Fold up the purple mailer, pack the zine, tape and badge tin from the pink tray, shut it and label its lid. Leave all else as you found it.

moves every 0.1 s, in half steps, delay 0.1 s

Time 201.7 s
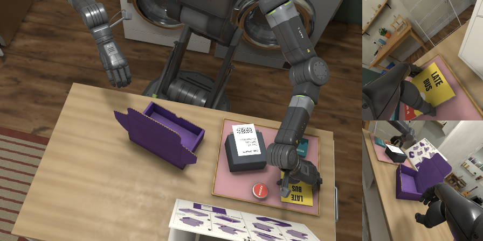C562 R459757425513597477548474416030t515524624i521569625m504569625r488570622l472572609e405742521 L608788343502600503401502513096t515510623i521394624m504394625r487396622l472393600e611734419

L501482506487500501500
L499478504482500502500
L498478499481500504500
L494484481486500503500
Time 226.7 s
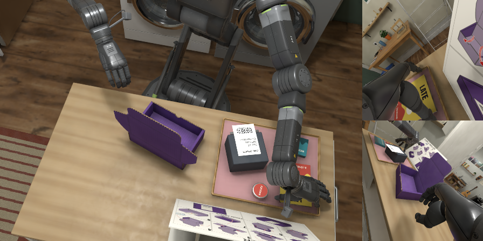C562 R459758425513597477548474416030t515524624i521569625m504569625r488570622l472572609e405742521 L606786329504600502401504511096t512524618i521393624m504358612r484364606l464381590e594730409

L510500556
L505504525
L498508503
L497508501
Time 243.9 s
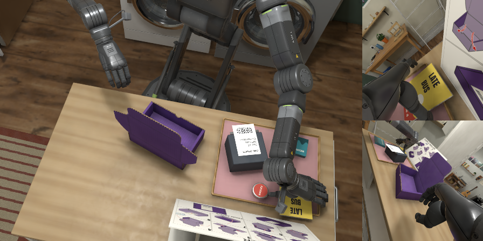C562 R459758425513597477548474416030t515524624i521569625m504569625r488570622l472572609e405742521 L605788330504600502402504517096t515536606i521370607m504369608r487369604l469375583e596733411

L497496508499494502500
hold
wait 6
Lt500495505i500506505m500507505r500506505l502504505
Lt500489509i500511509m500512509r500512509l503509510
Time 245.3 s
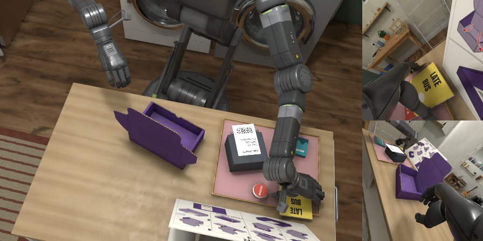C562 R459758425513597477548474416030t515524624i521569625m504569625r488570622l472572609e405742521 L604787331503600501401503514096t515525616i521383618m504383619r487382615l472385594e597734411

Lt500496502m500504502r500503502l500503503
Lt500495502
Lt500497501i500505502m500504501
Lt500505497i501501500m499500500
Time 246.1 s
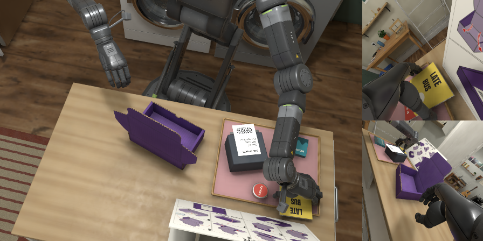C562 R459758425513597477548474416030t515524624i521569625m504569625r488570622l472572609e405742521 L604787331503600501401503514096t515516621i521392622m504390623r487389620l472392600e597734411

L501496503l500499499
Lt500508498i500496499l499496498
L502498504498500499500t500503499i500499500
L502500504497500501500l499498498
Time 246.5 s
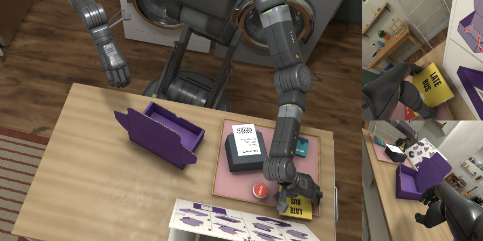C562 R459758425513597477548474416030t515524624i521569625m504569625r488570622l472572609e405742521 L604787331503600501401503514096t515516621i521390622m504390623r487389620l472393601e597734411

Li500501500l500501500
hold
hold
hold
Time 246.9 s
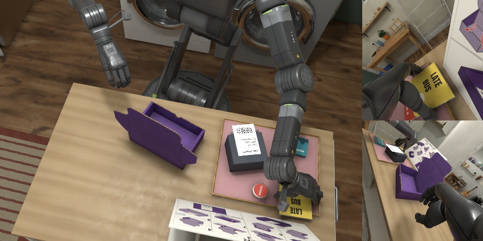C562 R459758425513597477548474416030t515524624i521569625m504569625r488570622l472572609e405742521 L605788332503600500401503513096t515517621i521391622m504390623r487389620l472392599e598734412

L498500503
L498504503
hold
hold
hold
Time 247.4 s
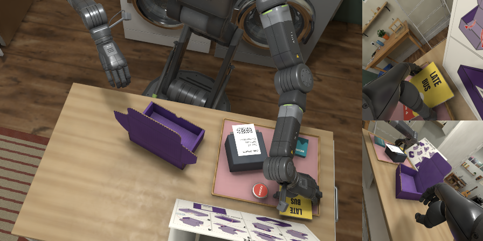C562 R459758425513597477548474416030t515524624i521569625m504569625r488570622l472572609e405742521 L605789332503600500401503514096t515517621i521390622m504390623r487389620l472392599e597735412

Lt500495502i500505502m500505502r500507502l500505504
hold
Lt500495502i500504502m500505502
Lt500499501i500498499m500504501l501503502
L499500502t500502499m500506500r500501500l500503502
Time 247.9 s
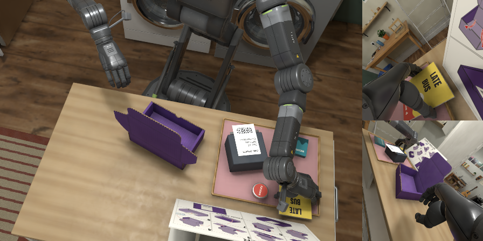C562 R459758425513597477548474416030t515524624i521569625m504569625r488570622l472572609e405742521 L605789332503600500401503513096t515514622i521394624m504394625r487395621l472397603e597735412

Lt500497501i500501500m500501500l500502501
L499502502t500490503i500504502
Lt500484504i500507503m500502501r500502501
Lm500504501r500503501
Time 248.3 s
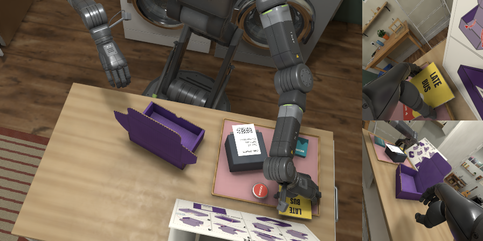C562 R459758425513597477548474416030t515524624i521569625m504569625r488570622l472572609e405742521 L605789332503600500401503514096t515514622i521394624m504395625r487395621l472401605e597735412

Lt501486503i500507502m500506501l500499499
hold
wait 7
L502506501
L502512501
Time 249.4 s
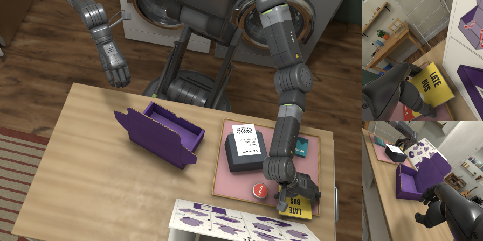C562 R459758425513597477548474416030t515524624i521569625m504569625r488570622l472572609e405742521 L604789332503600500401503514096t515512623i521395624m504395625r487395622l473403606e597735412

L501512503
hold
hold
L502498501
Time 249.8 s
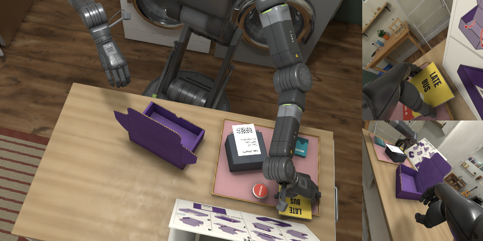C562 R458758425513597477548474416030t515524624i521569625m504569625r488570622l472572609e405742521 L604789332503600500401503514096t515513623i521395624m504395625r487395622l473403606e597735412

L501480503
L502440501
L497404505500502500500
L476394517498512499500
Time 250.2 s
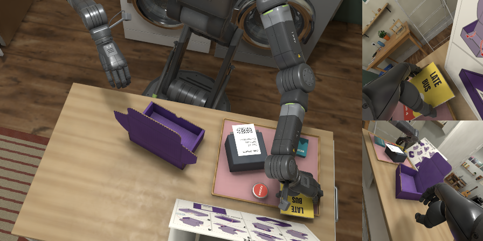C562 R459758425513597477548474416030t515524624i521569625m504569625r488570622l472572609e405742521 L605782331503600500401503514096t516512623i521395624m504396625r487395622l473403606e599734412

L453414533498524499500
L438442545497534501500
L431466547497538501500e541506525
L426482551498542499500t499486504m501505501
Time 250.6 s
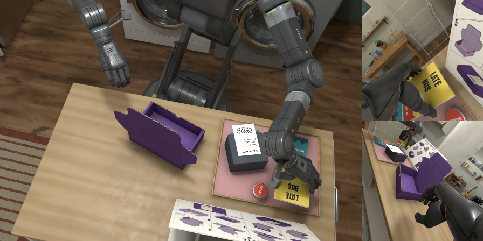C562 R459758425513597477548474416030t515524624i521569625m504569625r488570622l472572609e405742521 L595766338503600497405504531096t516512623i521395624m504396625r487395622l473403606e606732415

L426490551498542499500
L426494551497540501500
L424496550497540501500
L426496551497540501500
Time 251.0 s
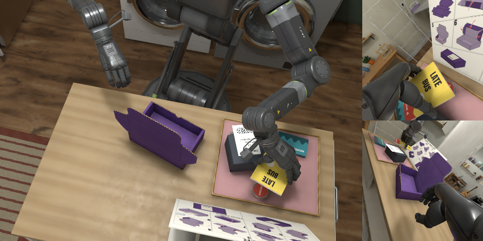C562 R459758425513597477548474416030t515524624i521569625m504569625r488570622l472572609e405742521 L580765347503600494418506557096t516513623i521395624m504395626r487395622l473403606e612734419

L427498550497540501500
L427498550497540501500t498486503i499505502r501503501e509502508
L427498550498540499500
L427498550498540499500
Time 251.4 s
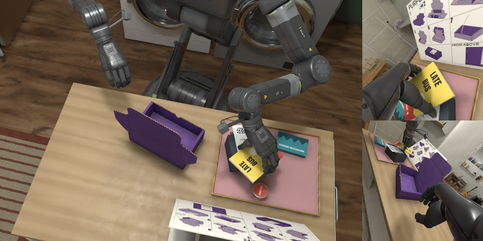C562 R459758425513597477548474416030t515524624i521569625m504569625r488570622l472572609e405742521 L565765357501600491437508577096t515512623i521394624m504395626r487395622l473403606e614736422

L427500550497540501500
L427498547497540501500
L427498547497540501500
L425498546497540501500
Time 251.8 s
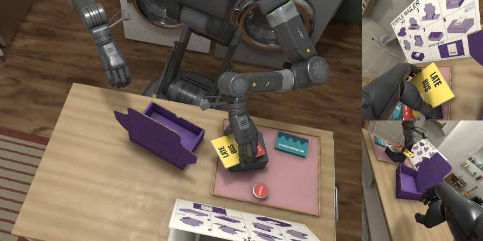C562 R459758425513597477548474416030t515524624i521569625m504569625r488570622l472572609e405742521 L550765367499599489461510592096t515512623i521394624m504395626r488395622l473402606e613737423

L425498546497540501500e486506495
L425496543496540499500
L424496540497540501500
L422500539497540501500
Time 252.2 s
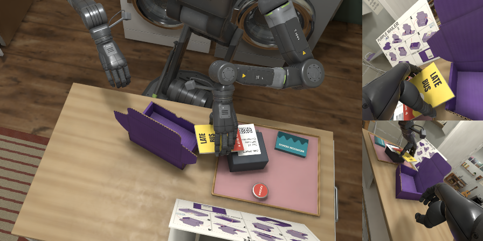C562 R459758425513597477548474416030t515524624i521569625m504569625r488570622l472572609e405742521 L535765375496599487488513599096t515512623i521394624m504395626r488395622l473402606e610739422

L419498534497540501500
L418498528496540499500
L414498523497540501500
L413500521497540501500e456504482
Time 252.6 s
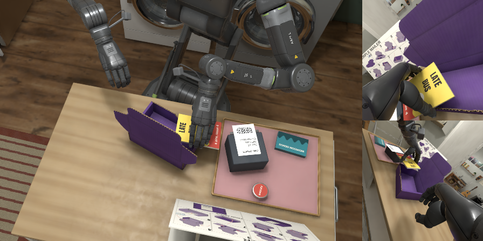C562 R459758425513597477548474416030t515524624i521569625m504569625r488570622l472572609e405742521 L518765382493599486517515598096t515512623i521394624m504395626r488395622l473402606e603743420

L413502521497540501500
L414514519496540499500t500486503i500506502m500505500r500502501
L419532520497538501500
L445564513497524501500
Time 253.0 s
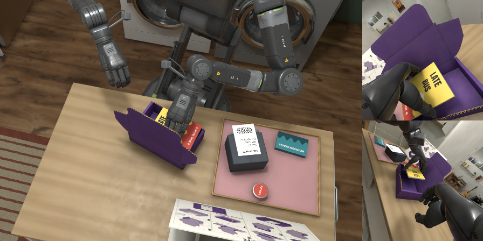C562 R458758425513597477548474416030t515524624i521569625m504569625r488570622l472572609e405742521 L500767385490599487544516589096t515512623i521394624m504395626r487395622l473402605e593744417

L476590507499512502500
L495584504
L503554499502500501500e505512513
L503536499509500494500e494500498
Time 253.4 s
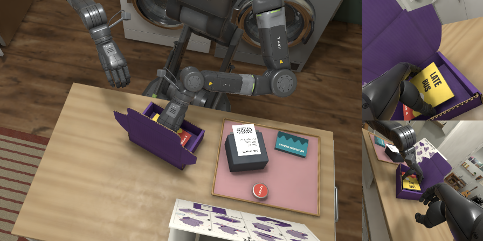C562 R458758425513597477548474416030t515524624i521569625m504569625r488570622l472572609e405742521 L494782387488598487551517584096t515512623i521394624m504395625r487395622l473402605e591749421

L501532498517500490500e484496491
L498520499516500491500
hold
hold
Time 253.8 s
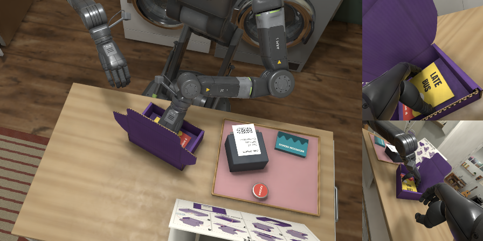C562 R458758425513597477548474416030t515524624i521569625m504569625r488570622l472572609e405742521 L494788387494600496552506585096t515512623i521394624m504395625r487395622l473401605e589749420

L503498499
hold
Lt500494502i500503501m500503500r500501500l500499500
Lt499500500i500499500m500499500r500500501l500500501
Lt500501500r500499499l500499500
Li500498499m500498500r500498499l500499499
Lt500502500i500498499m500497499r500497498l500498499
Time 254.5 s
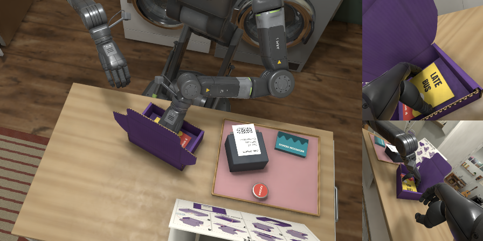C562 R458758425513597477548474416030t515524624i521569625m504569625r488570622l472572609e405742521 L494788387494600496552506585096t515514622i521393624m504394625r487394622l473401605e589749420

Lt500503499i500496498m500496498r500496498l500497499
L501490503493498503500t500504499i500498499m500495498r500499499l500498499
L502478504484498509500t500505498i500501500r500501501
L502454504483500510500i500502501m500494498r500502501
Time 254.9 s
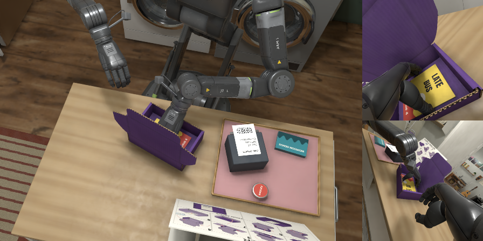C562 R458758425513597477548474416030t515524624i521569625m504569625r488570622l472572609e405742521 L494788386493600495551508586096t515513623i521390622m504394625r487391620l473399604e589749420

L503428502t501505498r500502501
L502410501496500502500
L499406502e490468469
L499424502
